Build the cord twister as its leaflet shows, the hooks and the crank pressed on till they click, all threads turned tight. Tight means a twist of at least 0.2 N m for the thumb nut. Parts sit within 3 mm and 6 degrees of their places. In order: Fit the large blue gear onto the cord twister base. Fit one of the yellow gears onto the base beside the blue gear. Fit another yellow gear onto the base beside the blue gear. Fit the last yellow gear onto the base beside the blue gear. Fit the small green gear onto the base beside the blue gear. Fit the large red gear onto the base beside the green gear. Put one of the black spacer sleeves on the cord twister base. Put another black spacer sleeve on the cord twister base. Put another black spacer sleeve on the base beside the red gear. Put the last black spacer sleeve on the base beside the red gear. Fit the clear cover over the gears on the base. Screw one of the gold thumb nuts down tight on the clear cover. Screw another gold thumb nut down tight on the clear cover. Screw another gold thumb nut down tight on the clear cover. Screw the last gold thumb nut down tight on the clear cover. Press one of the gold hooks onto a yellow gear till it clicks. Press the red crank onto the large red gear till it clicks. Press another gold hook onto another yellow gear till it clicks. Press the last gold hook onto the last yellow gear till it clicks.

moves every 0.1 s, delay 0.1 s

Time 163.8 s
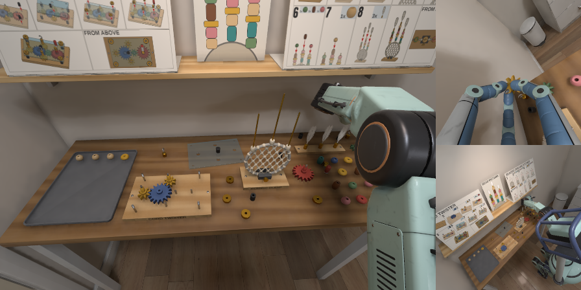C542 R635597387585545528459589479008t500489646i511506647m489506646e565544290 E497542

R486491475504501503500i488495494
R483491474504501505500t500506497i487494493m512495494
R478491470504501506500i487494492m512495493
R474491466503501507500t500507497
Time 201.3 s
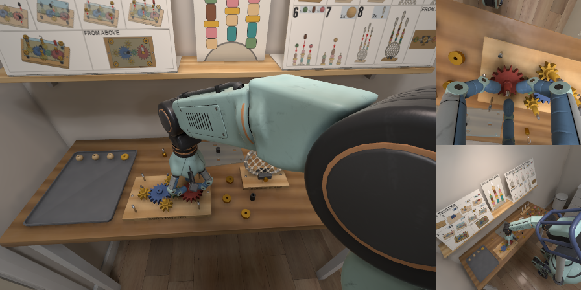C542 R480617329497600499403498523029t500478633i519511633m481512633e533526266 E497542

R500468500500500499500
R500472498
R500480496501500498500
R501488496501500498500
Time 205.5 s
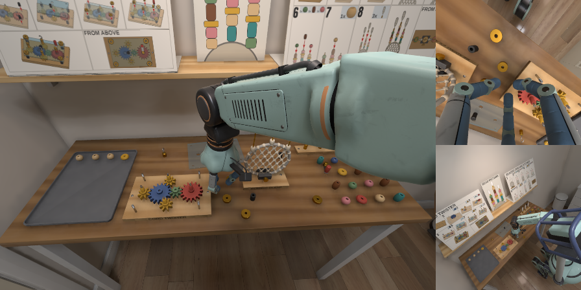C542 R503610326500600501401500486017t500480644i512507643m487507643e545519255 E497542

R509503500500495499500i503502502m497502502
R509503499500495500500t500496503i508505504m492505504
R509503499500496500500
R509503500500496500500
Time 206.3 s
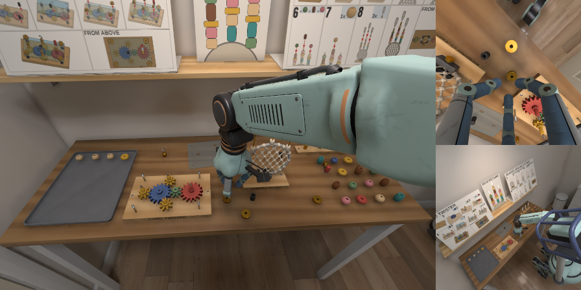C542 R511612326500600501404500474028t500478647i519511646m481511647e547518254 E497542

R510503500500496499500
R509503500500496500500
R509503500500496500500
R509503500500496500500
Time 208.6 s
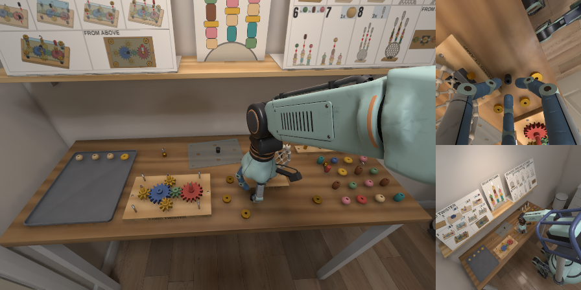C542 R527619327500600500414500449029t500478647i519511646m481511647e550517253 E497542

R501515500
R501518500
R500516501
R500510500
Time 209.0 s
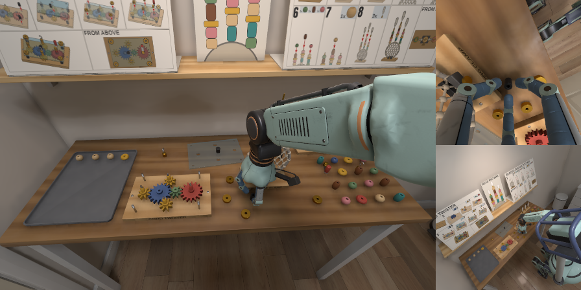C542 R528625327500600500414500449029t500478647i519511646m481511647e549519256 E497542

hold
hold
hold
Rt500506500i496498500m504497500
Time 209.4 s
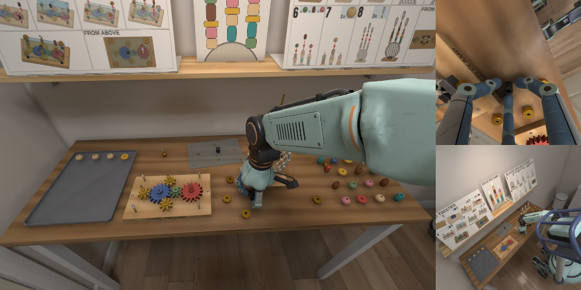C542 R528626327500600500414500449029t500478647i519511646m481511647e549519256 E497542

hold
Rt500506500i496498500m504497500
Rt500506500i496498500m505498500
Rt500506500i496498500m505498500
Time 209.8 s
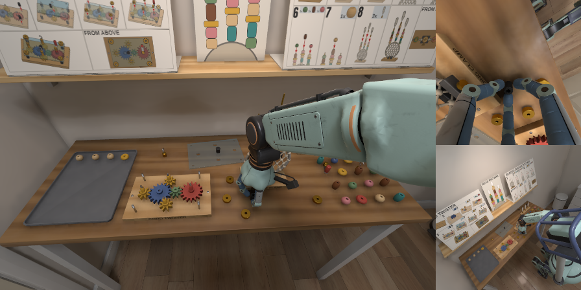C542 R528626327500600500414500449018t500484647i516509647m485508647e549519256 E497542

Rt500506500i496498500m505498500
Rt500502500i498499500m501499500
Rt500504497i495497497m505496497
Rt500508495i489494494m511493493
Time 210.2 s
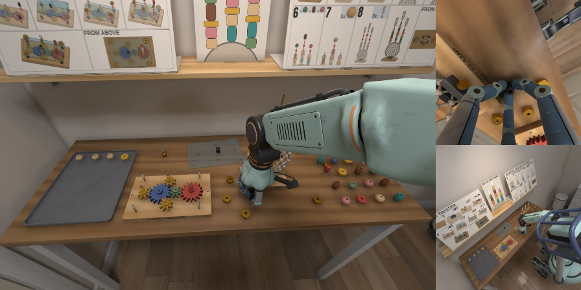C542 R528626327500600500414500449012t500488647i514508647m487508647e549519256 E497542

Rt500511494i486492492m515491491
R500499500
R500492500m513493492
R498484500
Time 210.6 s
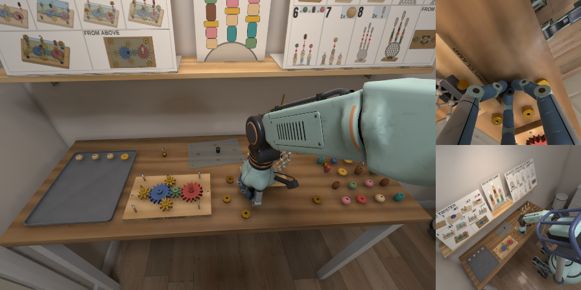C542 R528625327500600500414500449010t500489646i512507646m488506646e549518255 E497542

R486479500501501500500
R471477500501503500500
R458477502501505500500
R451480505500507500500
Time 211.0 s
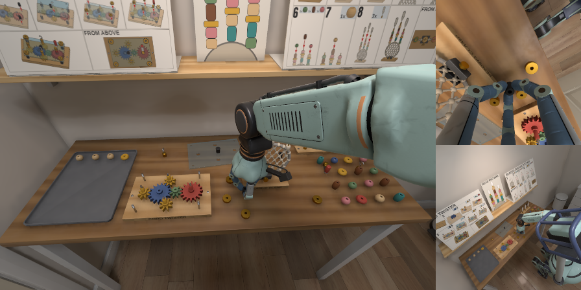C542 R519616327500600501412501452010t500489646i513507646m488506646e549517253 E497542

R446482509500507500500
R444484511500507501500
R446487511500506501500
R446489511500506501500
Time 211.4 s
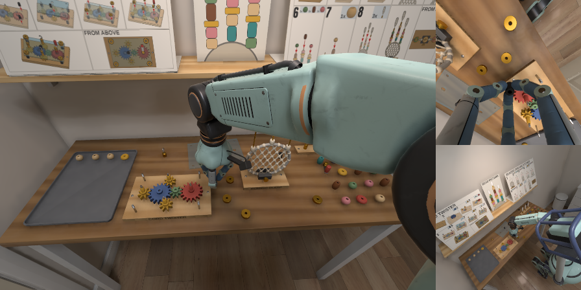C542 R496608330501600501408501461010t500489646i513507646m488506646e542521259 E497542

R447491511500506501500
R448493511500506501500
R447497511500506501500
R447500511500505501500
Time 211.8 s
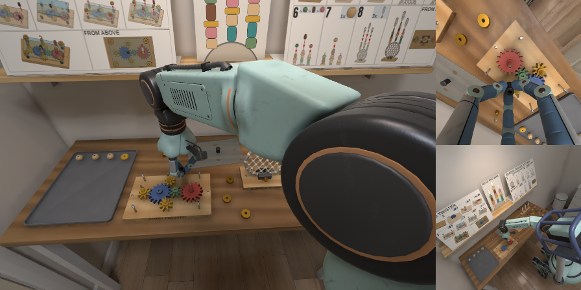C542 R473604335501600501405501470010t500489646i513507646m488506646e529528268 E497542

R449502510500505501500
R452504510500505501500i487492492m514494493
R458507509500505501500
R464508507500504501500
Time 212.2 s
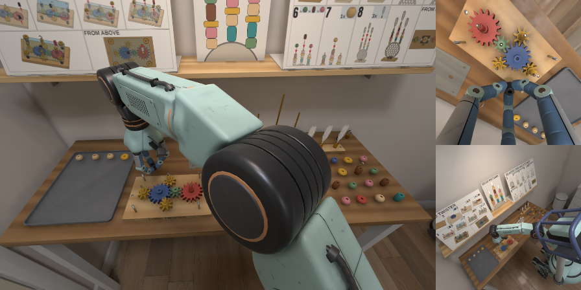C542 R451605339500600500403501477010t500489646i513507646m489507646e513542276 E497542

R475509505500503500500
R484511504
R492509503
R498505501500500501500
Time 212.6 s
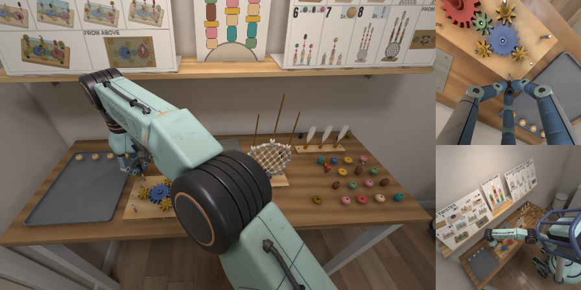C542 R441609341501600500402501481010t500489646i512507646m488507646e502556280 E497542

R500502500
R500501500
R500501500
hold
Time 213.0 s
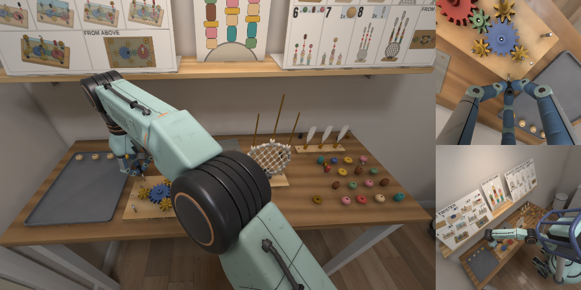C542 R441610341500600500402500481010t500489646i512507646m488507646e502556281 E497542

hold
R502503500
R503507499499500500500
R503508498
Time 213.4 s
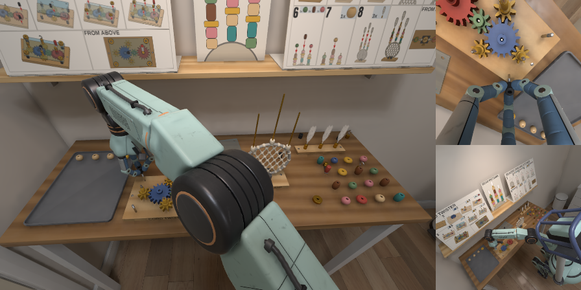C542 R442611341500600500402500481010t500489646i512507646m488507646e503556280 E497542

R501508499
R500511500
R500516500
R500518499
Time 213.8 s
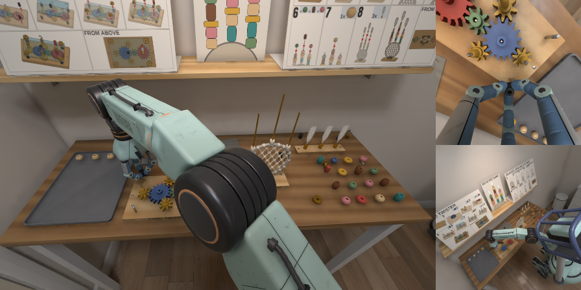C542 R442617341500600499402500481010t500489646i512507646m488507646e504555281 E497542

R500516499
R500511500
R500506500
R501503499
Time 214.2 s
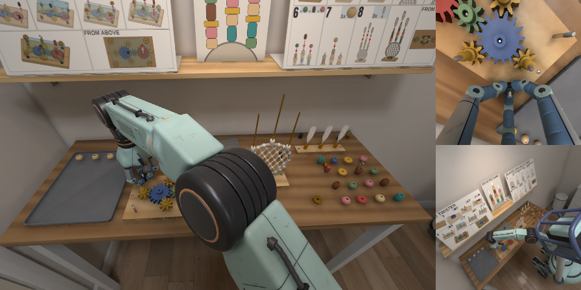C542 R442622341500600499402500481010t500489646i512507646m488507647e504555281 E497542

hold
R500501499
hold
hold
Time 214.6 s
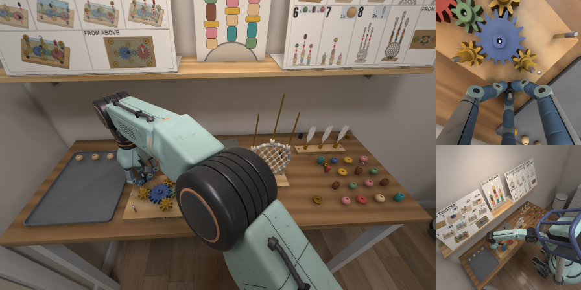C542 R442622341500600499402500481010t500490646i512507646m488507647e504555281 E497542

Rt500507497i491495495m511494494
Rt500502499i497498498m504498498
R500500500t500499500i501500500m499501500
Rt500497500i503501500m497502500
Rt500495500i504502500m496502500
Rt500489500i508505500m493504500
Rt500491500i505503501m495503500
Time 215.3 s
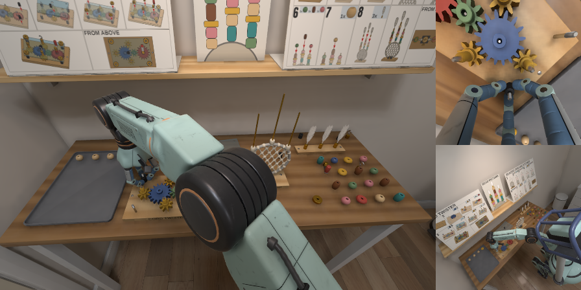C542 R442622341500600499402500481016t500486646i515509646m485509647e504555281 E497542

hold
Rm499500500
hold
R500498500
R500493500
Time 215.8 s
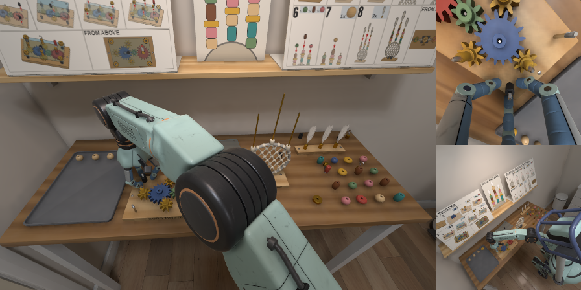C542 R442622341500600499402500481030t500477646i520512647m480511647e504555281 E497542

R501486500
R504479499500500501500
R509476499
R521477498501501502500
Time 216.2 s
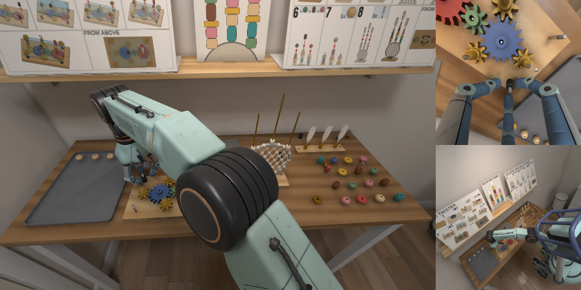C542 R443617341499600499402499481030t500477646i520512647m480511647e505554280 E497542

R531480496502502503500
R539483493503502503500
R544487492503502503500
R550491490502502504500
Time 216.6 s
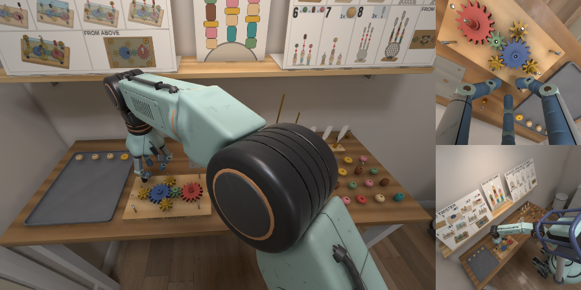C542 R455608339496600502402496483030t500477646i520512647m480511647e517539275 E497542

R555493488502503504500
R558496486503503504500
R560499485503503505500
R561501485503503505500
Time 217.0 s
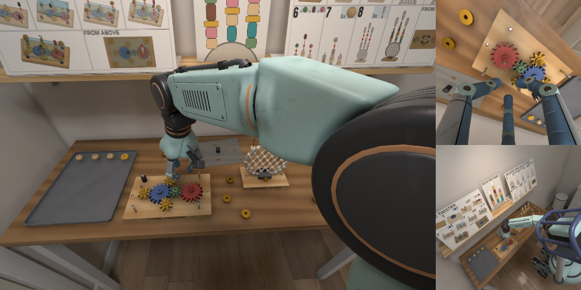C542 R478605334489599507401490487030t500477646i520512647m480511647e536524263 E497542

R560503486503503504500
R560504487503503504500
R560505488502503505500
R560505489502503505500
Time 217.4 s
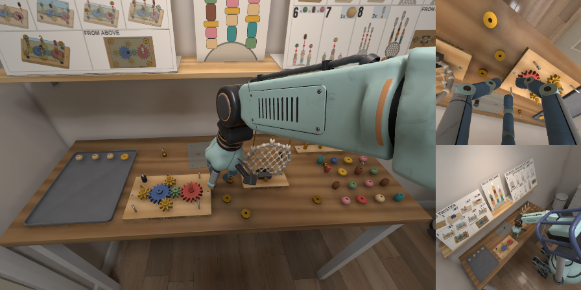C542 R504606328481597513402482490030t500477646i520512647m480511647e550515247 E497542

R560505490502503504500
R560506493502504504500
R560507496501504505500
R562508501501504505500
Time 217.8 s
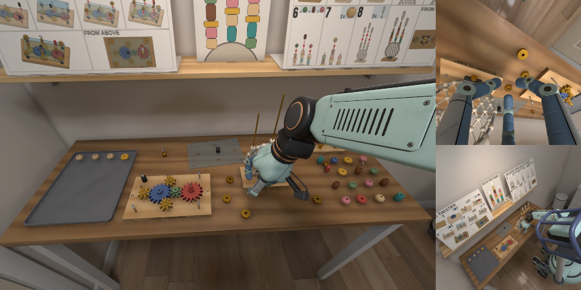C542 R530608325473595518404474494030t500477646i520512647m480511647e553512235 E497542

R560508506501504505500
R555508512500505505500
R547507518500505505500
R538507527499504504500
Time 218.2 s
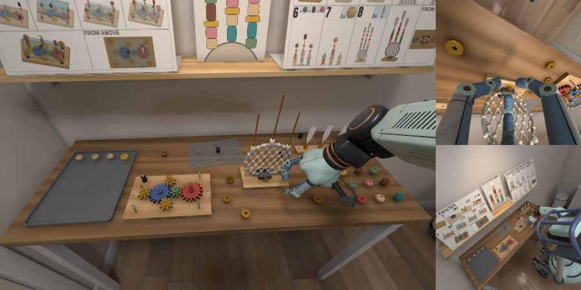C542 R555611327466591522406465500030t500477646i520512647m480511647e553513241 E497542

R531508535499504504500
R520508544499504504500
R510508549499504504500
R501507543499504503500
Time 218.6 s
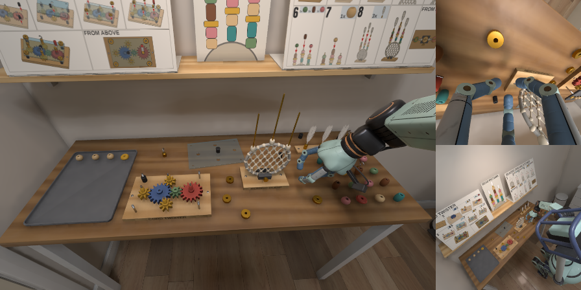C542 R568614342461589522409458506030t500477646i520512647m480511647e560520258 E497542

R496505533499503502500
R495502519
R497500508
R498500503
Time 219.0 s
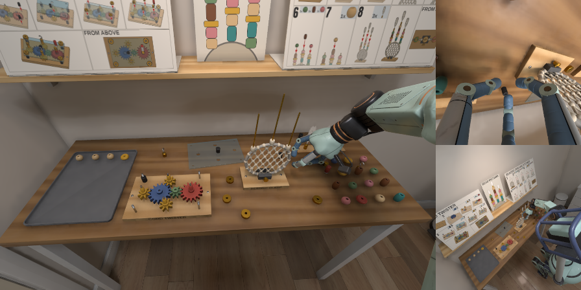C542 R568616356459588522411456510030t500477646i520512647m480511647e564526269 E497542

hold
hold
hold
R497501508500501501500
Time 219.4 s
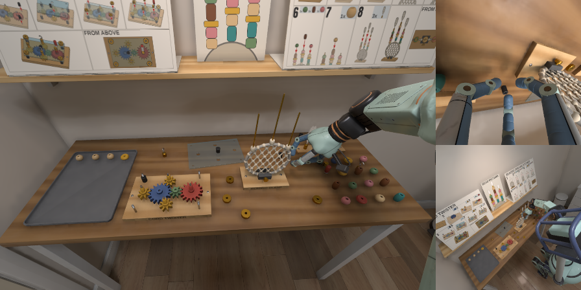C542 R568616357459588522411456510030t500477646i520512647m480511647e564526269 E497542

R493502517499502501500
R490503523499502501500
R487503525499502502500
R487503525499502502500
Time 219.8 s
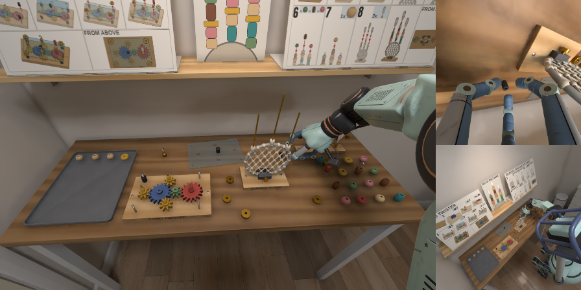C542 R564617364458588522412454513030t500477646i520512647m480511647e564529274 E497542

R488503523500502501500
R492502515
R496501507500501500500
hold
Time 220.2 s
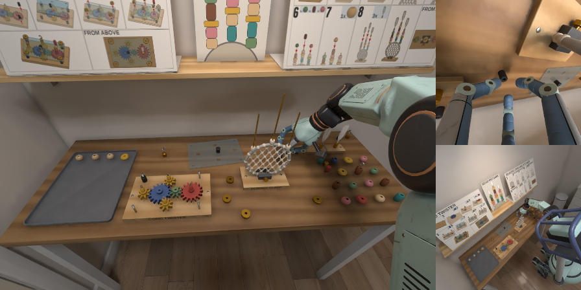C542 R560618372457588522413454515030t500477646i520512647m480511647e564534280 E497542

R499500501
R500500501
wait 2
R500503500499500498500
R499506501497500495500
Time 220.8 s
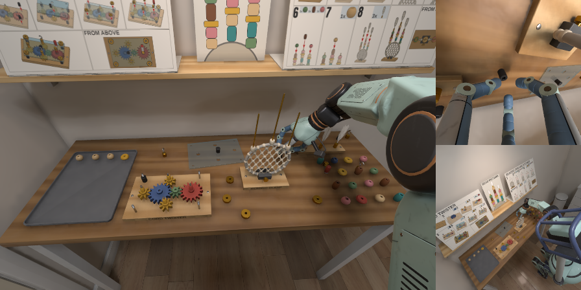C542 R560618373457588522413454515030t500477646i520512647m480511647e564535280 E497542

R498508502496500492500
R498510501495500490500
R499511501495500488500
R499510501495500488500
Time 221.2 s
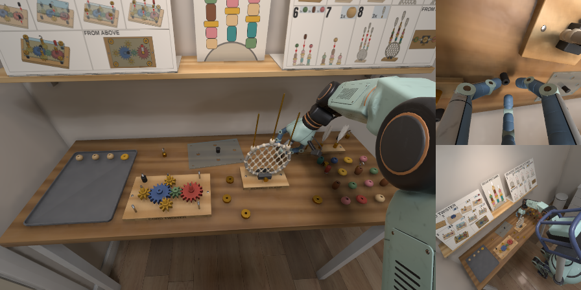C542 R559622373467593517408464518030t500477646i520512647m480511647e562536282 E497542

R499508500495500491500
R499506500496500493500
R500504500
R499501500
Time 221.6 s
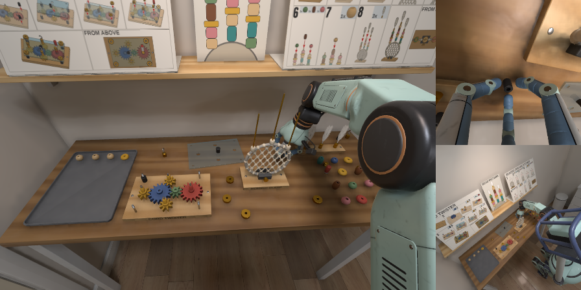C542 R560626373481598510404479520030t500477646i520512647m480511647e560538285 E497542

hold
hold
Rt500504501i495497500m505497500
hold
Rt500505500i495497500m505497500
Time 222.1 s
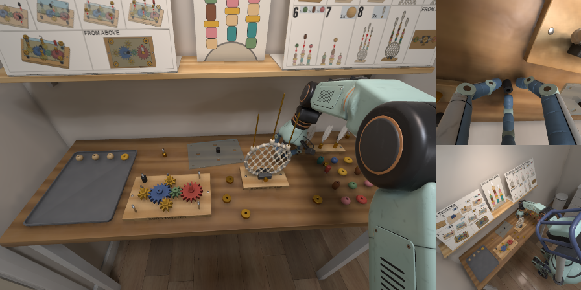C542 R560626373481598510404480520025t500479647i518511647m482510647e560539285 E497542

Rt500506500i495497500m505497500
Rt500506500i495497500m505497500
Rt500506500i495497500m505497500
Rt500501499i499499499m505497499
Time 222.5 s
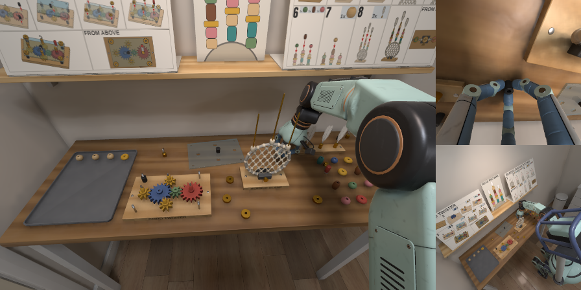C542 R559626373481598510404480520014t500485647i513508647m487507647e560539285 E497542

Rt500504498i495496497m504498498
Rt500508496i489493494m509495495
Rt500512494i484491491m513493491
Rt500512494i484491491m513492492
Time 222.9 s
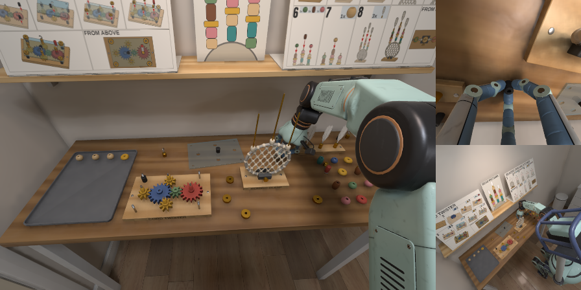C542 R560626373481598510404480520011t500486647i513507647m489506647e560539285 E497542

R500498500501500502500m513493492
R501496500502500504500
R501494500503500507500i485491491
R501493499504500509500
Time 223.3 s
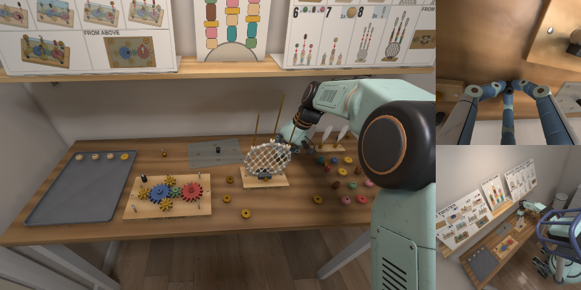C542 R560625373478597511405477520010t500487646i512507647m490505646e560538285 E497542

R501492499504500509500
R501493499504500507500
R501496500503500505500
R500497500502500503500
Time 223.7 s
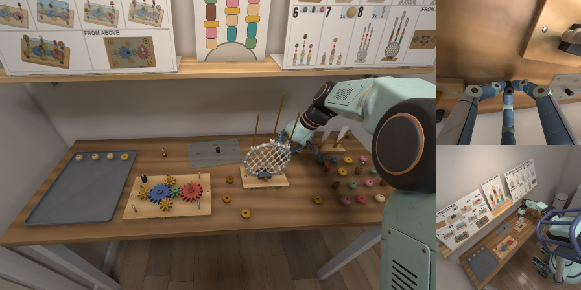C542 R560622373467593517408464518010t500487647i512507647m490505646e562536282 E497542

R500499500501500502500
R500499500
R500500500500500501500i485490491m513495493
hold
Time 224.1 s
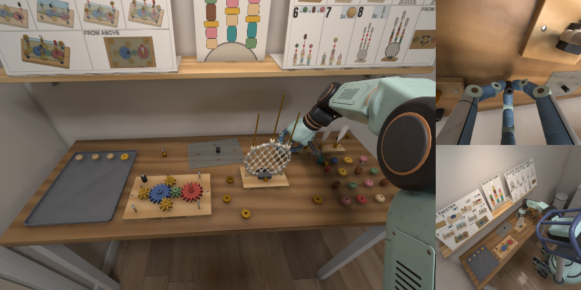C542 R560621373464591519409461517010t500487647i512507647m490505646e563536282 E497542

hold
hold
R504498492
R508497483
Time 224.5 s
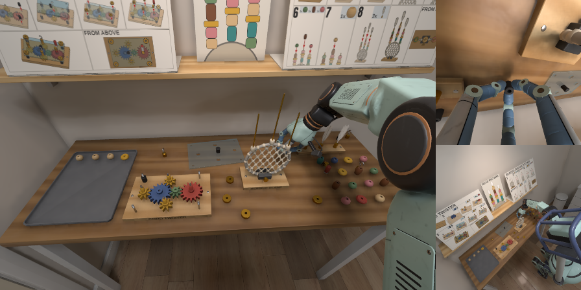C542 R560621373463591519410460517010t500487647i512507647m490506646e563535281 E497542

R510495475
R511495471500499500500
R512494467
R510493464499499499500
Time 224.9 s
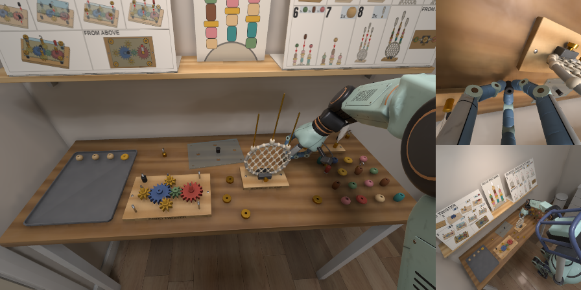C542 R564619363463591519410460516010t500487647i512507647m490506646e563530275 E497542

R506492458
R501491452499499499500
R491490450499499498500
R481491454498499498500
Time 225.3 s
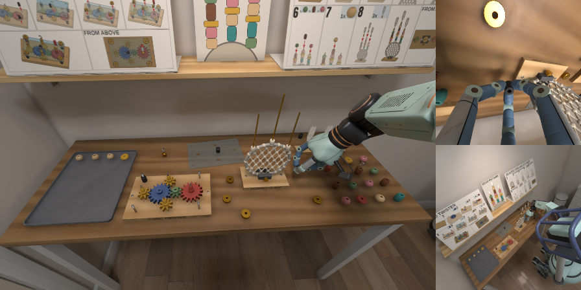C542 R566616342464591519409461516010t500487647i512507647m490506646e558519256 E497542

R472491462498498498500
R466492470498498497500
R455492475498498497500
R446491480497498497500
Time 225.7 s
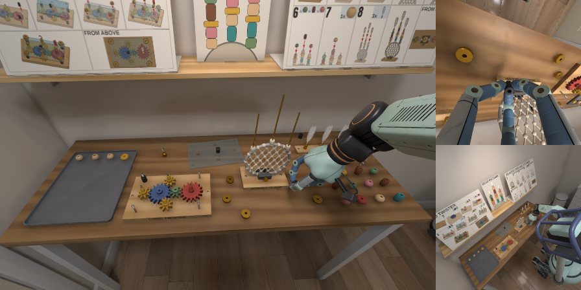C542 R555613328467593517408465515010t500487647i512507647m490506646e553514244 E497542

R441491484497498496500
R437492488498498496500
R435493490498497497500
R434493493497497497500
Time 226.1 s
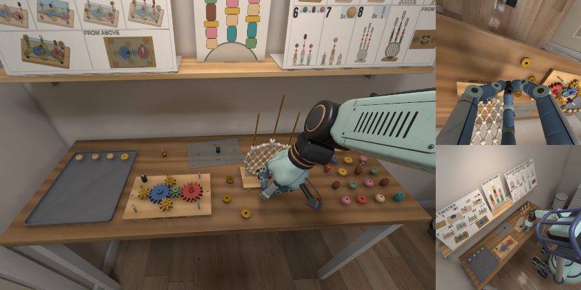C542 R531609320473595513405471513010t500487647i512507647m490506646e553512234 E497542

R435493495497498497500
R433494495497498497500
R434495496497498498500
R435496497497498498500
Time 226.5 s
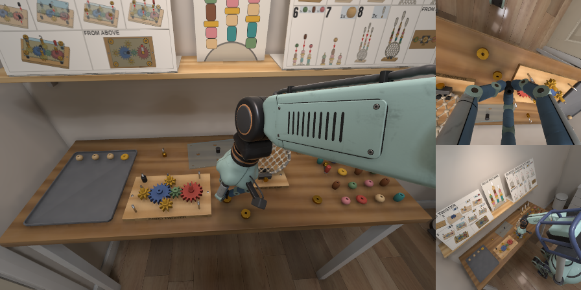C542 R499606316480598508403479511010t500487647i512507647m490506646e552514244 E497542

R435498497497497498500
R434499497498497497500
R437500497498498497500t501511494i484491490m511494493
R441502498497498498500
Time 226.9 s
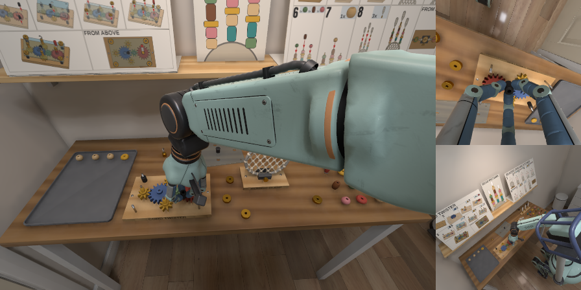C542 R475605315484599504402484508010t500487647i512507647m490506646e542518253 E497542

R443504498497498498500
R446507498498498498500
R458510498499499499500
R471511499499499499500
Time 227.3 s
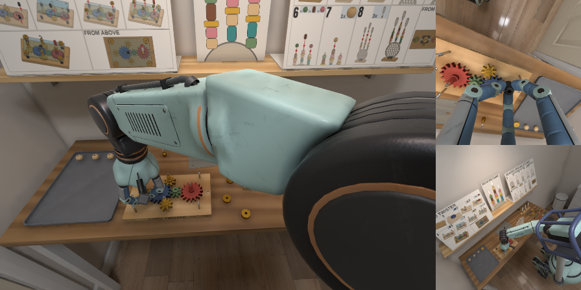C542 R451606314489599499401489506010t500487646i512507647m490506646e525527262 E497542

R486508500
R496505500
R500502500
R500502500500500501500t501511495i485490490m512495494
